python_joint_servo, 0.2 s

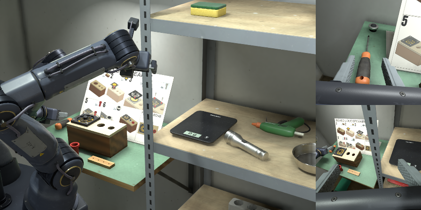R joints 5 -37 -10 105 23 70 128, 298 -283 480, 72 48 -50, 51 -86 -9, 110. L joints -24 71 -70 122 -16 -66 -132, 535 377 77, 88 21 -42, 23 -97 0, 50. Torso joints 480. Base. Camera -610 -1095 876, 72 57 -39, 62 -79 -2
right.servo_j([0.089, -0.647, -0.178, 1.829, 0.406, 1.224, 2.231])
right.gripper.move(0.110)
left.servo_j([-0.415, 1.240, -1.216, 2.129, -0.288, -1.156, -2.305])
left.gripper.move(0.050)
torso.move(0.480)
base.move(0.000, 0.000, 0.000)

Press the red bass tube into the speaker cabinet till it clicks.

left.servo_j([-0.317, 1.316, -1.170, 2.097, -0.196, -1.335, -2.354])
